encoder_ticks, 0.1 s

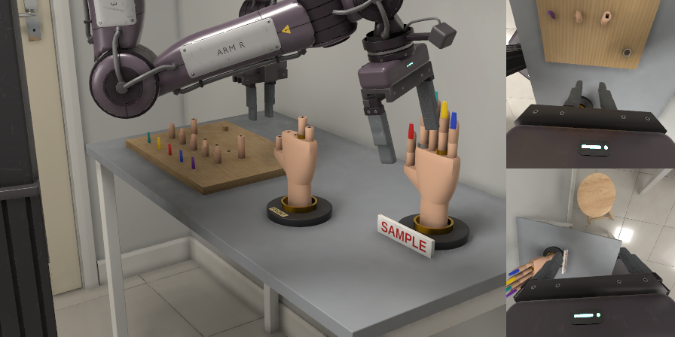R joints -3 1 17 114 13 -97 30, 449 -366 1025, 23 -8 -97, -85 -51 -16, 110. L joints 75 46 -113 95 -57 -13 61, 424 229 910, 0 0 -100, 97 25 0, 31. Torso joints 915. Base. Camera -64 -1261 1346, 28 90 -34, 95 -31 -2
2017,2065,2241,3340,2200,942,2392,110,2898,2567,763,3123,1403,1899,2746,31,915,0,0,2048

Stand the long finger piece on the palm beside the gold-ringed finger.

2017,2065,2241,3340,2200,942,2393,110,2870,2617,747,3083,1459,1912,2658,31,915,0,0,2048
